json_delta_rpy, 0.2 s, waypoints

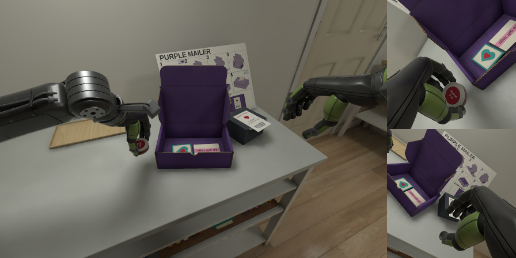R 457 -126 235, 15 20 -97, 77 59 24, 36, tips 15 21 125, 21 72 126, 4 72 125, -13 72 122, -28 75 109. L 442 248 116, -2 1 -100, -100 -6 2, 46, tips 16 -14 125, 21 -74 126, 4 -75 126, -13 -67 122, -28 -69 110. Base. Head 13 37. Camera 105 20 457, 77 18 -61, 22 -97 0

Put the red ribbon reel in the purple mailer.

{"right": {"position": {"x": -0.2, "y": -0.1, "z": 0.3}, "thumb": {"thumb_x": -0.1, "thumb_y": 0.1, "thumb_z": 0.0}, "middle": {"middle_x": 0.0, "middle_y": 0.1, "middle_z": 0.0}, "ring": {"ring_x": 0.0, "ring_y": 0.1, "ring_z": 0.0}, "little": {"little_x": 0.0, "little_y": -0.4, "little_z": -0.2}}, "left": {"position": {"x": -20.6, "y": -42.5, "z": 1.1}, "rotation": {"roll": -0.6, "pitch": 0.4, "yaw": -0.5}, "grip": 0.32, "thumb": {"thumb_x": 0.1, "thumb_y": -12.0, "thumb_z": -1.2}, "index": {"index_x": -0.5, "index_y": 7.9, "index_z": -1.2}, "middle": {"middle_x": 0.6, "middle_y": 4.4, "middle_z": -1.6}, "ring": {"ring_x": 0.0, "ring_y": 0.1, "ring_z": 0.0}, "little": {"little_x": 0.0, "little_y": 0.2, "little_z": 0.0}}, "head": {"pan": 0.1, "tilt": 0.0}}
